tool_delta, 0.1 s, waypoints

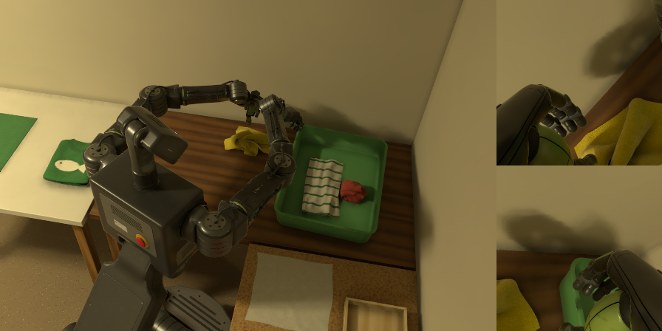R 175 1339 1468, 2 100 5, 75 -5 66, 42, tips 15 19 124, 21 76 125, 4 76 125, -12 76 122, -27 78 110. L 46 1344 1534, -1 100 0, -43 0 -90, 35, tips 15 -22 124, 21 -72 125, 4 -73 125, -12 -73 122, -28 -75 109. Base. Camera 2248, 2 72 69, 100 -2 0

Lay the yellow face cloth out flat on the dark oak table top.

R500501500500500501499t500500500i500500500m500500500r500500500l500500500 L501500500500500501501t500500500i500501500m500500500r500500500l500500500 B499497544
